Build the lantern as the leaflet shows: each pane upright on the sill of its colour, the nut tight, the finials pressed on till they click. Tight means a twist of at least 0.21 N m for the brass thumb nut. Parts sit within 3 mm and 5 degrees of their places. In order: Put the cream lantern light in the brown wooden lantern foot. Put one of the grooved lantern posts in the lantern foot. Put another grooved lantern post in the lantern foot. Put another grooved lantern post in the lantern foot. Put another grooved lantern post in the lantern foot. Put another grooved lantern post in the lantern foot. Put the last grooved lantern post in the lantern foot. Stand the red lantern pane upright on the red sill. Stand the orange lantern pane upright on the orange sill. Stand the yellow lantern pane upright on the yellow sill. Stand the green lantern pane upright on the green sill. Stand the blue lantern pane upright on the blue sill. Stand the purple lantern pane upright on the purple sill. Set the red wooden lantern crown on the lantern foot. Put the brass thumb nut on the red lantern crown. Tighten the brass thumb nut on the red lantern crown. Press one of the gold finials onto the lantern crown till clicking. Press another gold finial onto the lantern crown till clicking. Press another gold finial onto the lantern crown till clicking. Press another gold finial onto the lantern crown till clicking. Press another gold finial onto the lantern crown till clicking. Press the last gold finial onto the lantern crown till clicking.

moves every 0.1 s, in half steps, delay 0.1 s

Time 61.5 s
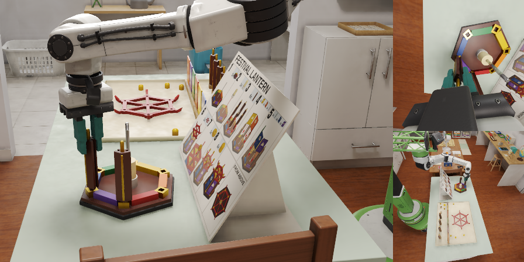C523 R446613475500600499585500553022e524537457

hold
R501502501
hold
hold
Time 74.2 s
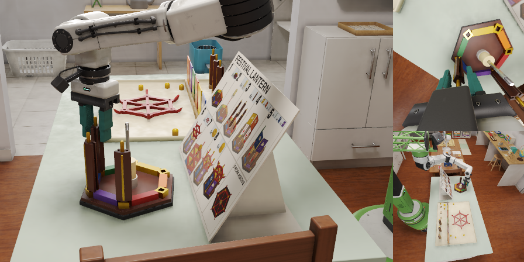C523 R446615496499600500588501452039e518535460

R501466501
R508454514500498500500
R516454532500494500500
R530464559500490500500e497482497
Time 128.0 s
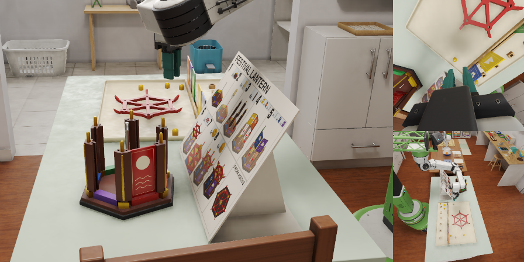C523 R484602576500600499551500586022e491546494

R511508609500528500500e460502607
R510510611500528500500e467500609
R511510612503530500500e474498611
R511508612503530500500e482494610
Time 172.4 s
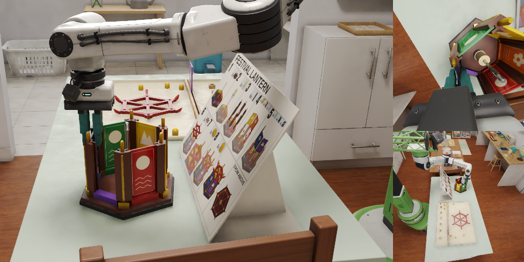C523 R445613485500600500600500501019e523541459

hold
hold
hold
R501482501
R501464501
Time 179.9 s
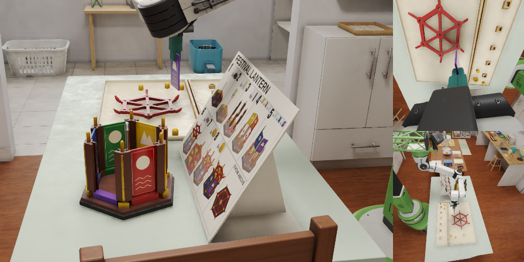C523 R484597601499600501592500539003e482549522

R477476396500486500500e517460395
R477474396500486500500e522456398
R477474396499486499500e534470404
R479474397499486499500e543480408
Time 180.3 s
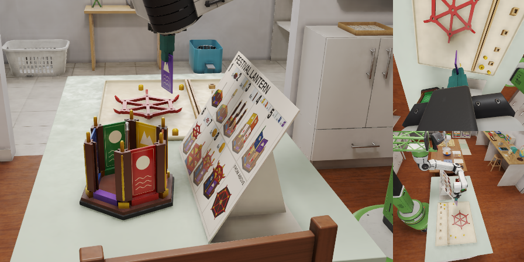C523 R479592579499600501588500548003e486542499

R477474396499486499500e549480414
R477474396500486500500e554480417
R476474397500486500500e558480422
R479474397499486499500e559480429
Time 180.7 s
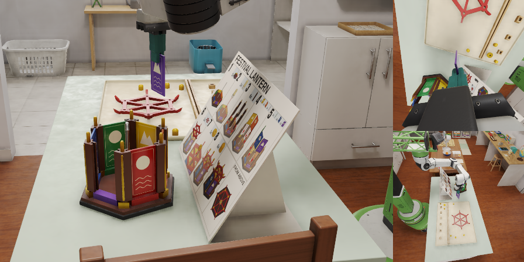C523 R474587556500600501582500557003e497538479

R479476397497486500500e559476434
R479476397499486501500
R477474396500486500500
R477474396500486500500
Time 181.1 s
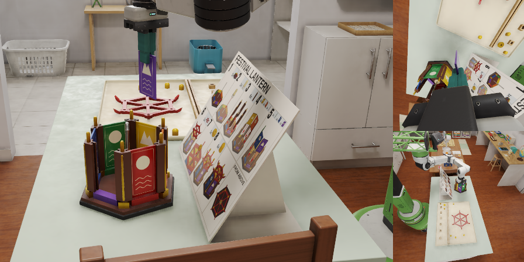C523 R470581534500600500576500565003e510533465

R477474399499486499500
R477474399499486499500
R477476396499486501500e549474468
R477476396499486501500e546474471
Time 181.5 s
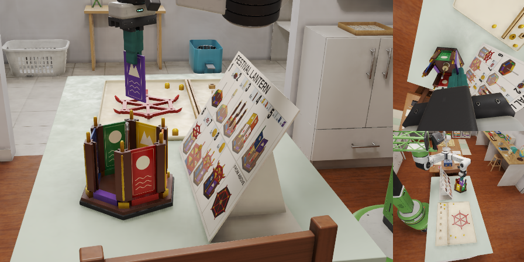C523 R465576512501600500569499573003e522530456

R477476399500486500500e541476476
R476480397500486500500
R477484396499484501500
R477496396499482501500
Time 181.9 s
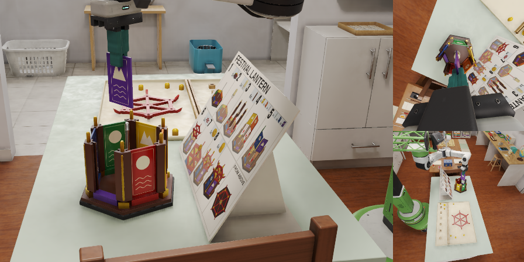C523 R459572490500600501561499580003e530525451

R478512400500482500500
R485538424500484500500e513506496
R490556454497488500500e508518500
R496556481497492500500
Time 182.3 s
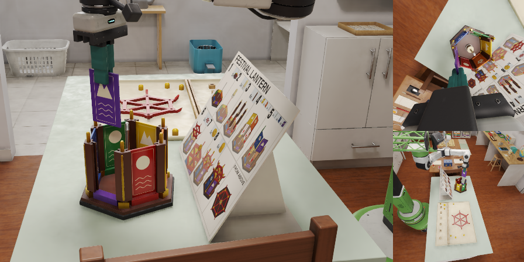C523 R456577471500600501550499586003e535525449

R499542496
R500522500
hold
hold
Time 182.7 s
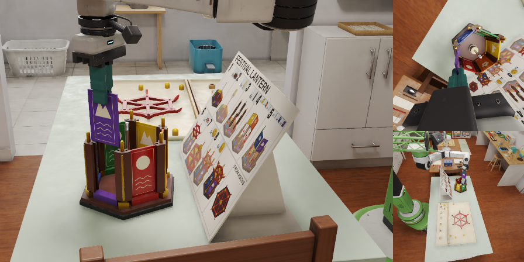C523 R455584470500600500548500588003e535530450

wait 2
R500504503501502501500
R500510503500502503500
R500514503
R501512501
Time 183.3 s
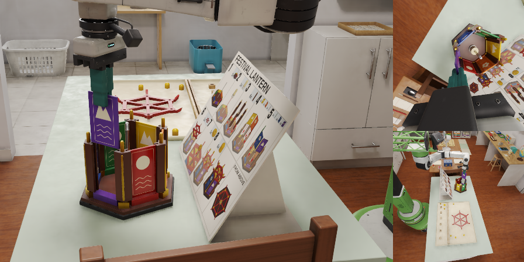C523 R455586470499600500549500587003e536531450

R500508500
hold
hold
hold
R500514500
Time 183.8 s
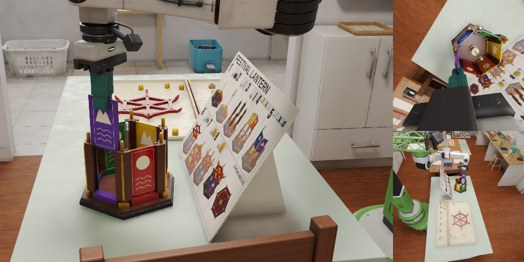C523 R455587470499600500549500587003e536532450

R500532500
R501552501
R501562501e504528507
R500568500501500501500e507530507
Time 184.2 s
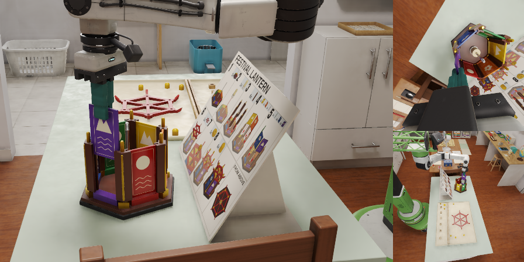C523 R455594470499600500549500587003e536535451

R500566500
R500558500
R500548500
R500536500
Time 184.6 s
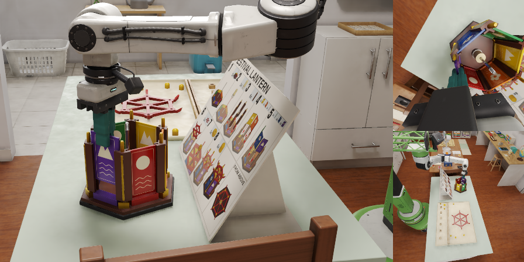C523 R455609470499600501549500587003e536543454

R500524500
R501512501
hold
hold
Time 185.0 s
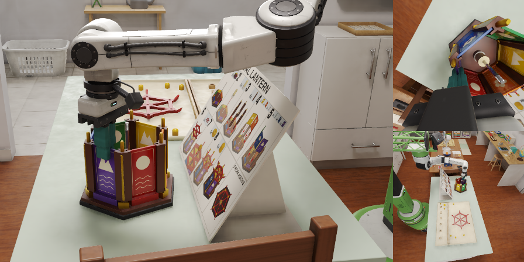C523 R455614470499600501549500587003e536545455

R500500500500500500519
hold
hold
hold
hold
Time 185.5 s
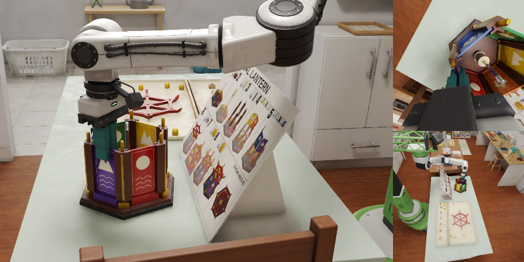C523 R455614470499600500549500587013e536545455

hold
hold
hold
R500482500
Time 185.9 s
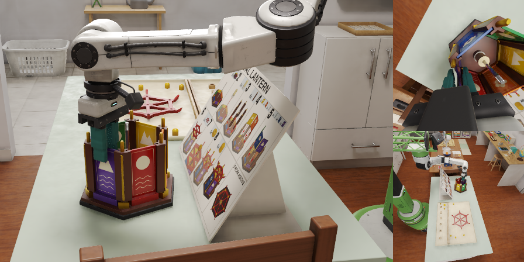C523 R455614470499600500549500587022e536545455

R500462500500500500540
R501442501500500500540e499468487
R502432511500500500540e496462487
R501428540500498500540
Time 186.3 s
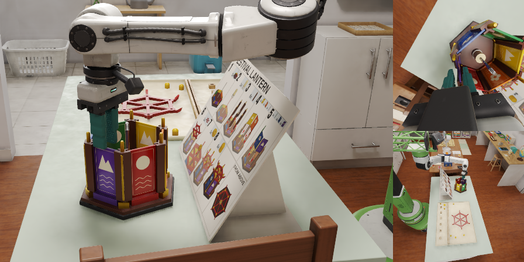C523 R455605470499600500549500587022e537542453

R503438571501496499540
R505464594500498497540
R506490606499498499540e467506514
R506510612500498500533e462516521
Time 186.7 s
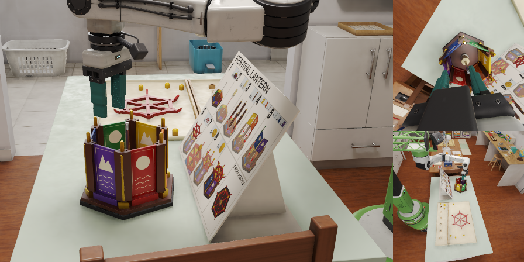C523 R456594486499600500547500588054e533537453

R506520609e459522527
R506526606501498499500e456526532
R506530606e453526535
R506530606500498500500
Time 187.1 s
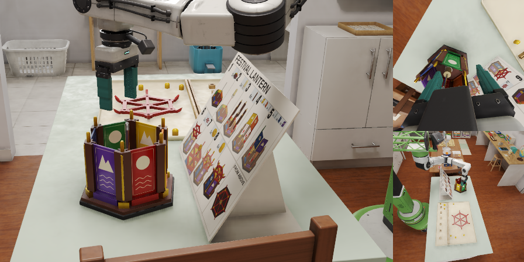C523 R457600513500600500546500589082e522543460

R504530608
R504530608500498500500
R506530606
R506530606e450526557
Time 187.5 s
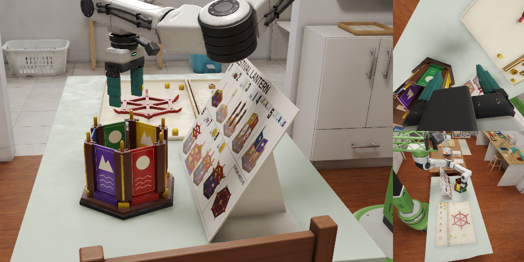C523 R458605533500600500545500590082e513548468

R506530606500498500500e449522563
R506530606e452524569
R506530606e456524573
R504530608501498501500e457524578
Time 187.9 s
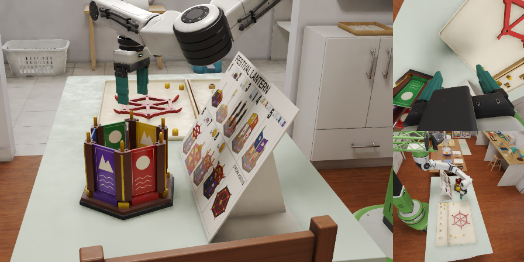C523 R459612556500600499544501590082e502553482

R504528608e460522581
R506530606501498499500e464520585
R506530606e468516589
R506530606500498500500e472514591
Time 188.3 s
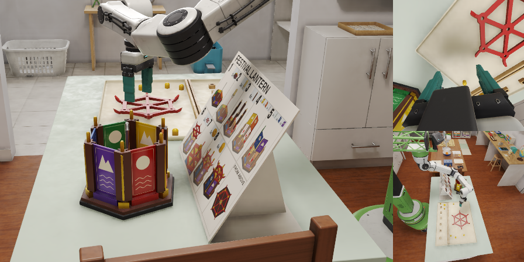C523 R460619579501600500542500591082e494558500

R506530606e477512592
R506532606501498501500e481510594
R506534604
R505534599501498501500
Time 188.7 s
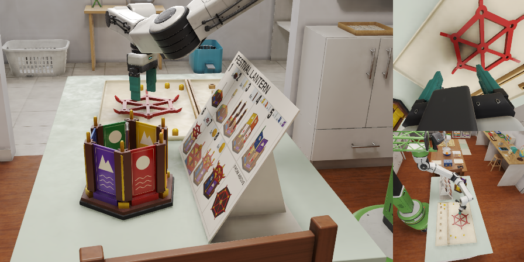C523 R462626601501600500541500591082e488560521

R504534589
R503532565
R503526538
R499514517
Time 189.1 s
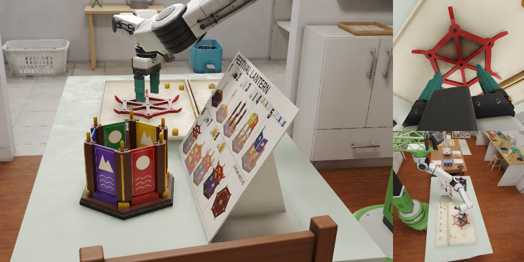C523 R463634619500600500540500592082e488562541

hold
R499498499500498500500
R499498499
hold
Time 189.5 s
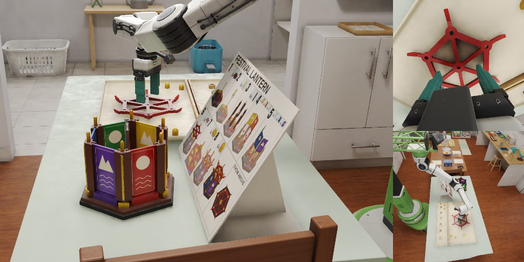C523 R463634619500600500539500592082e488563542

R500502500
R499514501
R499528501
R499534501
R500532500e505506506
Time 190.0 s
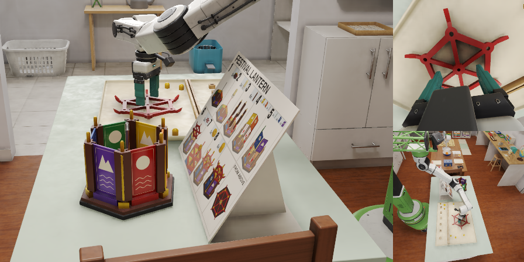C523 R462637620500600500539500592082e489564543

R500518500501500501500e501502501
R500506500
hold
R500498500500500500460
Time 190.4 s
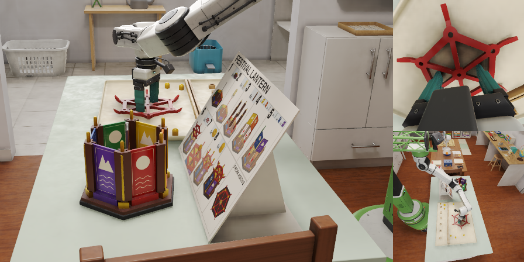C523 R462642619500600500539500592082e490564543

R500498500500500500460
R500498500500500500460
hold
R500500500500500500460
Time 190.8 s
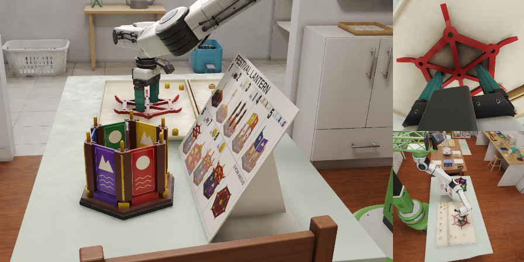C523 R462642620500600500539500592079e490564543

R500500500500500500460
R500500500500500500460
R500500500500500500460
R500500500500500500460
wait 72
R500484500
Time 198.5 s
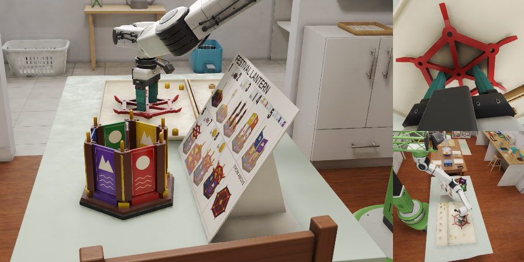C523 R462642619500600500539500592067e490564543

R500466494
R500446473500502500500
R501438448
R499438425e492484418
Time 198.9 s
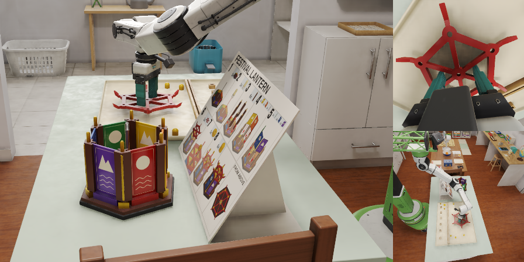C523 R462635617500600500540500592067e489563539

R498442409499502499500e497482408
R500448402e504484404
R500452400499502499500
R500452397
